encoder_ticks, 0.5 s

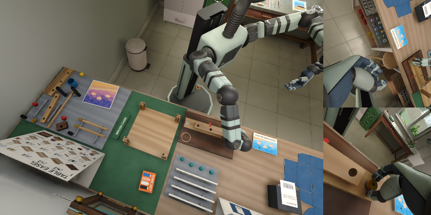R joints 114 16 -11 64 -68 -57 -75, 511 -231 47, 0 0 -100, -36 93 0, 31, tips 11 17 105, 21 59 105, 5 61 105, -8 34 52. L joints 130 50 64 94 55 -52 33, 475 140 244, -32 -91 -28, -39 -14 91, 20, tips 12 -23 105, 18 -55 105, 3 -55 105, -10 -56 102. Torso joints 647. Base. Camera 439 -750 962, -33 26 -91, 57 82 3
3348,2236,1922,2775,1279,1400,1196,31,11,17,105,21,59,105,5,61,105,-8,34,52,3523,2612,2773,3123,2678,1456,2421,20,12,-23,105,18,-55,105,3,-55,105,-10,-56,102,647,0,0,2048

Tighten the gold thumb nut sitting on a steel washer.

3212,2268,2211,2560,1314,954,995,7,13,28,103,20,51,104,5,54,104,-8,34,56,3523,2613,2774,3125,2678,1458,2422,19,12,-23,105,18,-56,105,3,-55,105,-10,-56,102,648,0,0,2048
